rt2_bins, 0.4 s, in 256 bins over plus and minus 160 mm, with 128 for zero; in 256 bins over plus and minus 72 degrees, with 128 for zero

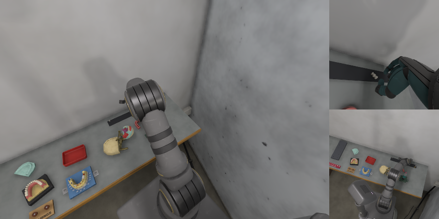R 564 -161 57, 0 1 -100, 77 -64 -1, 9, tips 15 24 91, 15 55 91, 6 37 62. Base. Head -39 48. Camera 2 108 688, 52 -43 -74, -63 -78 0

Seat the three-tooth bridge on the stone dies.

0 132 124 118 128 128 127 228 128 128 128 128 128 128 128 128 128 128 128 128 128 128
